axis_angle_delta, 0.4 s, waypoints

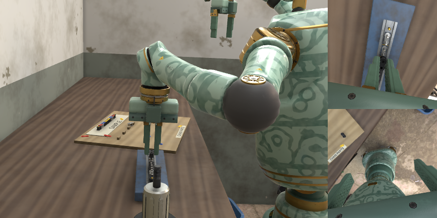R 395 -118 1171, 0 0 -100, 0 -100 0, 110. L 267 441 910, 1 1 -100, -79 -61 -1, 11. Camera -229 1091 1205, 57 -79 -23, -81 -59 5

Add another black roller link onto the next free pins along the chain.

right position: 0.0 0.0 0.0
left position: 0.0 -0.1 -0.9; rotation: -0.04 -0.99 0.14 0.1; gripper: 0.8
